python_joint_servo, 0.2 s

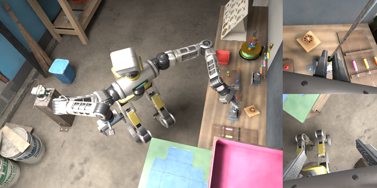R joints -3 131 39 107 -39 103 -141, 298 -272 353, 0 0 -100, 0 -100 0, 110. L joints 86 74 -83 109 -129 69 62, 535 407 141, 67 25 -70, 36 -93 0, 11. Torso joints 264. Base. Camera 863 -241 1388, -52 16 -84, 55 82 -19
right.servo_j([-0.054, 2.288, 0.688, 1.866, -0.683, 1.799, -2.453])
right.gripper.move(0.110)
left.servo_j([1.496, 1.297, -1.449, 1.909, -2.255, 1.200, 1.089])
left.gripper.move(0.011)
torso.move(0.264)
base.move(0.000, 0.000, 0.000)

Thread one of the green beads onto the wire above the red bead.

left.servo_j([1.494, 1.297, -1.450, 1.909, -2.257, 1.199, 1.091])
left.gripper.move(0.024)
